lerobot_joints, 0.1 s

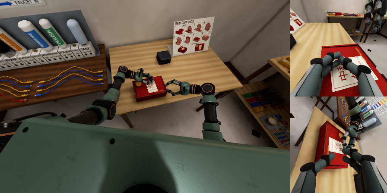R joints 4 13 99 72 -78 -38, 502 -107 168, 28 84 -46, 61 21 77, 18, tips 0 -18 145, 12 17 146, -12 17 146. L joints 30 -2 52 66 -78 -4, 595 10 111, 13 -91 -40, -99 -14 0, 0, tips 0 7 145, 12 -2 146, -12 -3 145. Torso joints 756. Base. Camera 117 8 738, 46 5 -89, 12 -99 0
{"right_j1.pos": 3.6, "right_j2.pos": 13.0, "right_j3.pos": 99.4, "right_j4.pos": 71.6, "right_j5.pos": -78.1, "right_j6.pos": -38.3, "right_grip.pos": 14, "right_thumb_x.pos": 0.0, "right_thumb_y.pos": -18.2, "right_thumb_z.pos": 145.1, "right_index_x.pos": 11.5, "right_index_y.pos": 16.9, "right_index_z.pos": 146.5, "right_middle_x.pos": -11.5, "right_middle_y.pos": 16.7, "right_middle_z.pos": 146.4, "left_j1.pos": 29.7, "left_j2.pos": -1.6, "left_j3.pos": 52.3, "left_j4.pos": 65.8, "left_j5.pos": -78.4, "left_j6.pos": -3.8, "left_grip.pos": 0, "left_thumb_x.pos": 0.0, "left_thumb_y.pos": 7.3, "left_thumb_z.pos": 144.6, "left_index_x.pos": 11.5, "left_index_y.pos": -2.2, "left_index_z.pos": 146.1, "left_middle_x.pos": -11.5, "left_middle_y.pos": -3.1, "left_middle_z.pos": 145.5, "t1.pos": 755.8, "forward.pos": 0.0, "left.pos": 0.0, "turn_left.pos": 0.0}

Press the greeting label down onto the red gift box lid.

{"right_j1.pos": 6.1, "right_j2.pos": 19.5, "right_j3.pos": 98.0, "right_j4.pos": 78.0, "right_j5.pos": -78.1, "right_j6.pos": -37.3, "right_grip.pos": 14, "right_thumb_x.pos": 0.0, "right_thumb_y.pos": -18.7, "right_thumb_z.pos": 144.7, "right_index_x.pos": 11.5, "right_index_y.pos": 17.1, "right_index_z.pos": 146.3, "right_middle_x.pos": -11.5, "right_middle_y.pos": 16.2, "right_middle_z.pos": 145.9, "left_j1.pos": 32.8, "left_j2.pos": -2.4, "left_j3.pos": 44.8, "left_j4.pos": 66.1, "left_j5.pos": -76.1, "left_j6.pos": -7.7, "left_grip.pos": 0, "left_thumb_x.pos": 0.0, "left_thumb_y.pos": 5.3, "left_thumb_z.pos": 144.1, "left_index_x.pos": 11.5, "left_index_y.pos": -0.5, "left_index_z.pos": 145.2, "left_middle_x.pos": -11.5, "left_middle_y.pos": -4.2, "left_middle_z.pos": 145.9, "t1.pos": 756.0, "forward.pos": 0.0, "left.pos": 0.0, "turn_left.pos": 0.0}
